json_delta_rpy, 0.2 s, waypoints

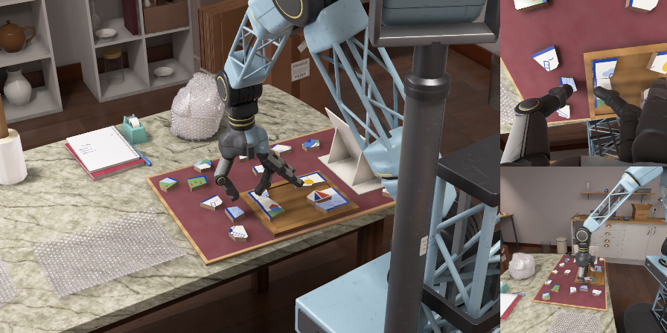R 614 35 830, -3 -2 -100, -31 -95 3, 38, tips 0 -32 176, 30 121 160, 0 29 178, -30 122 160. Base. Camera -690 913 1878, 70 -48 -53, -57 -82 -2

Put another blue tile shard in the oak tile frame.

{"arm": {"position": {"x": -0.1, "y": 29.7, "z": -2.4}, "rotation": {"roll": 0.4, "pitch": -1.2, "yaw": 11.8}, "thumb": {"thumb_x": 0.0, "thumb_y": 0.1, "thumb_z": 0.1}, "index": {"index_x": 0.0, "index_y": 3.7, "index_z": -3.6}, "middle": {"middle_x": 0.0, "middle_y": 0.4, "middle_z": 0.1}, "ring": {"ring_x": 0.0, "ring_y": 3.5, "ring_z": -3.4}}}
